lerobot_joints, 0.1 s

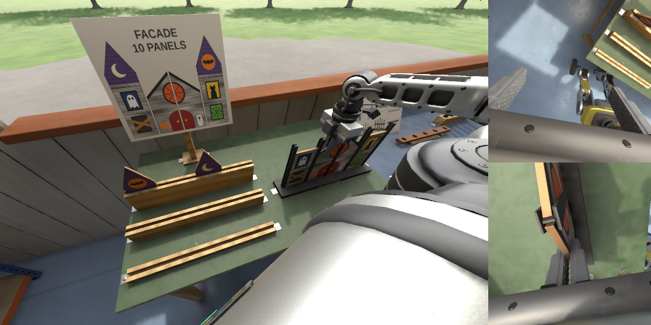R joints 79 108 -91 111 -91 78 -69, 262 -517 178, 0 0 -100, -95 32 0, 5. L joints 154 43 -126 72 -52 116 -157, 401 331 559, 0 0 -100, 0 -100 0, 110. Torso joints 478. Base. Head -37 47. Camera 104 -48 550, 55 -41 -73, -60 -80 0
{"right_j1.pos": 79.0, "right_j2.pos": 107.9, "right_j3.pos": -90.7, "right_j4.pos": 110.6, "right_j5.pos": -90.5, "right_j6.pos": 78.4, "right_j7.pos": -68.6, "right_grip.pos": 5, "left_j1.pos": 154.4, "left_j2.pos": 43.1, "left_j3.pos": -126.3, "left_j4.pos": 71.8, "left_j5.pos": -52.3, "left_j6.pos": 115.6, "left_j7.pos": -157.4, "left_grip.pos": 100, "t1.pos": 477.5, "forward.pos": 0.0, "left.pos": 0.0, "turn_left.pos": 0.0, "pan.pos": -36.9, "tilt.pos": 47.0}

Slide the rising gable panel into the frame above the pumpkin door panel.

{"right_j1.pos": 78.7, "right_j2.pos": 107.7, "right_j3.pos": -91.1, "right_j4.pos": 110.5, "right_j5.pos": -90.7, "right_j6.pos": 77.6, "right_j7.pos": -68.6, "right_grip.pos": 0, "left_j1.pos": 154.3, "left_j2.pos": 43.0, "left_j3.pos": -126.3, "left_j4.pos": 71.7, "left_j5.pos": -52.3, "left_j6.pos": 115.6, "left_j7.pos": -157.4, "left_grip.pos": 100, "t1.pos": 477.5, "forward.pos": -0.1, "left.pos": 0.0, "turn_left.pos": 0.0, "pan.pos": -36.8, "tilt.pos": 47.0}
